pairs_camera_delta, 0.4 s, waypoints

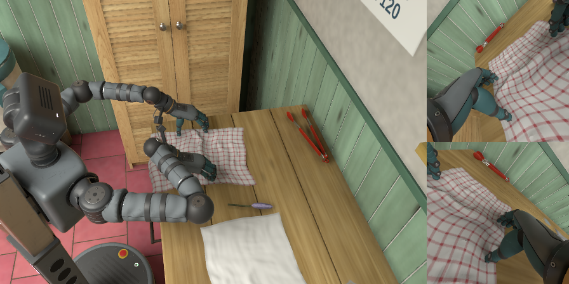R -54 113 1241, 14 64 76, 98 -17 -3, 87, tips 15 -5 125, 21 98 125, 4 97 125, -12 98 122, -28 96 107. L -82 -41 1374, 15 65 75, -99 15 6, 90, tips 16 6 125, 21 -99 125, 4 -99 125, -13 -100 122, -28 -97 106. Camera 1879, 0 -66 -75

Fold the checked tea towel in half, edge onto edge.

R: position x=+6 y=+1 z=-4 rotation rx=-1.1 ry=-3.5 rz=+3.0 grip=+2 thumb thumb_x=+1 thumb_y=-3 thumb_z=+0 index index_x=+0 index_y=+0 index_z=+0 middle middle_x=+0 middle_y=+0 middle_z=+0 ring ring_x=+0 ring_y=+0 ring_z=+0 little little_x=+0 little_y=+3 little_z=-1 | L: position x=+6 y=+0 z=-2 rotation rx=-0.1 ry=-3.9 rz=+3.4 grip=+2 thumb thumb_x=+1 thumb_y=+2 thumb_z=-1 index index_x=+0 index_y=+1 index_z=+0 middle middle_x=+0 middle_y=+0 middle_z=+0 ring ring_x=+0 ring_y=+1 ring_z=+0 little little_x=+0 little_y=-2 little_z=-1
